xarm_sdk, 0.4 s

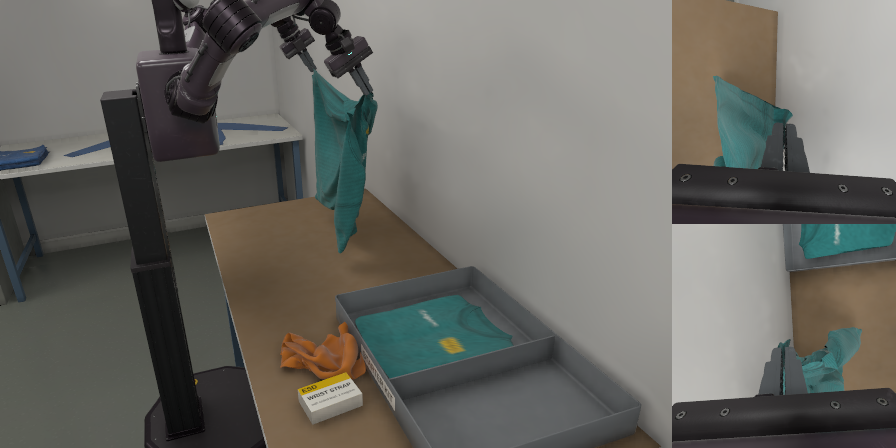R 513 -261 1395, 49 0 -87, -87 -2 -49, 2. L 518 294 1386, 49 0 -87, 87 -4 49, 2. Base. Camera 13 -1600 1645, 26 88 -40, 95 -30 -5
right.set_servo_cartesian([512.9, -261.1, 1395.2, -150.5, -0.3, -89.0])
right.set_gripper_position(19)
left.set_servo_cartesian([518.4, 294.0, 1385.7, 150.4, -0.9, 88.1])
left.set_gripper_position(16)
base.move(0.0, 0.0, 0.0)

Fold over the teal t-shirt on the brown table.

right.set_servo_cartesian([521.7, -260.6, 1395.9, -149.9, -0.1, -89.8])
right.set_gripper_position(39)
left.set_servo_cartesian([516.2, 309.4, 1395.7, 149.7, 0.1, 90.7])
left.set_gripper_position(14)
